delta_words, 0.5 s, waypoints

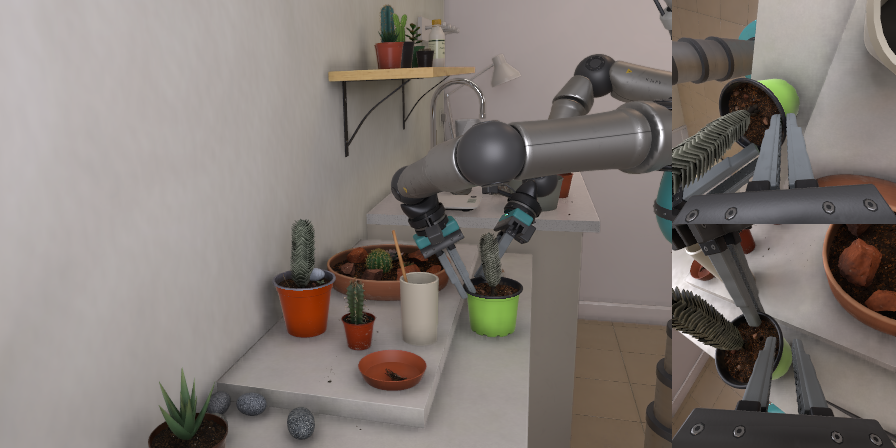R 273 390 1124, -58 72 -38, -12 38 92, 20. L 227 400 1064, 45 89 2, -89 45 -3, 6. Camera 452, -1 24 97, 100 4 0

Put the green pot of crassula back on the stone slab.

R right 24 up 68 away 37 ccw 1 L away 1 tipaway 0 close 1
